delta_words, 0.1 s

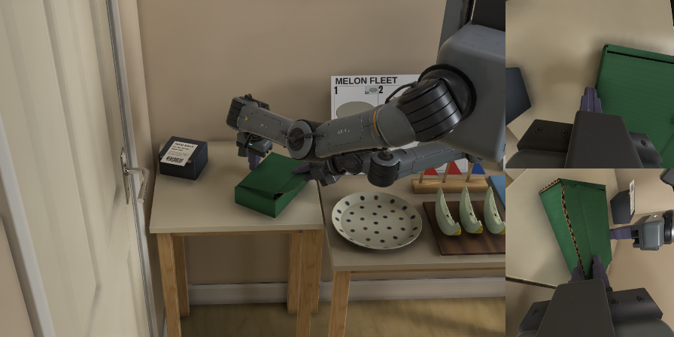R 132 1207 1642, -69 58 44, -48 -82 31, 16. L 1 1228 1716, -1 99 17, 84 10 -53, 0. Base. Camera 1289, 0 59 81, 100 0 0

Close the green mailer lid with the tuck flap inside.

R right 1 down 7 near 1 tipnear 3 tipright 5 close 1 L right 1 near 1 tipaway 0 B500500500
